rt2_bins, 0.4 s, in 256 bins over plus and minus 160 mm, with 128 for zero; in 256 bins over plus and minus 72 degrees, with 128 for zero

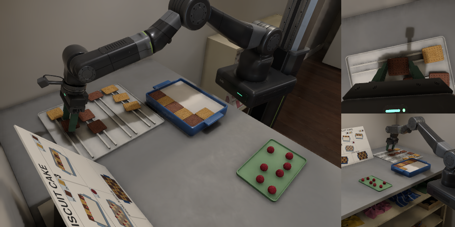R 888 -27 895, 34 3 -94, 9 -100 0, 59. Base. Camera 885 628 1419, -40 -66 -64, -87 49 4

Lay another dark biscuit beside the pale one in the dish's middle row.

0 50 148 148 130 128 92 124 128 128 128
